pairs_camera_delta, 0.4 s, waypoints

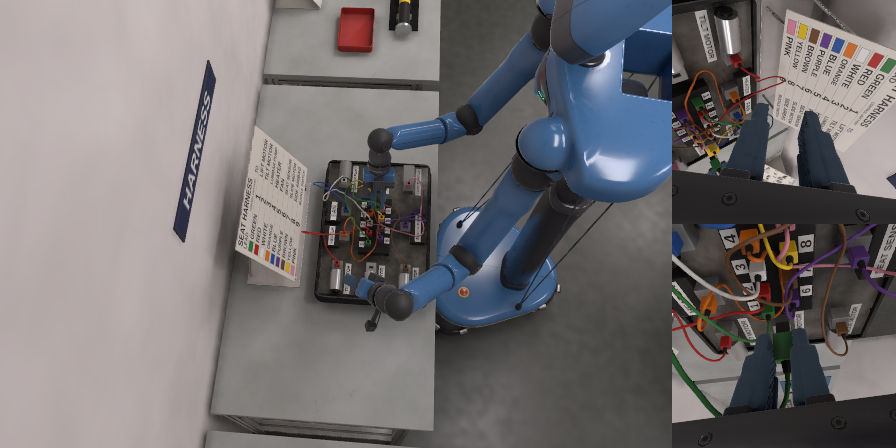R 131 -63 1924, 1 81 59, 100 1 -3, 17. L 48 160 1714, -49 -19 85, -78 -34 -52, 28. Base. Camera 1986, -4 -40 -91

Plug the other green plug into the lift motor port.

R: position x=-18 y=+102 z=-50 rotation rx=-6.5 ry=+1.4 rz=+2.1 grip=-17 | L: position x=+0 y=+0 z=+0 | base forward=+0 left=+0 turn_left=+0.0
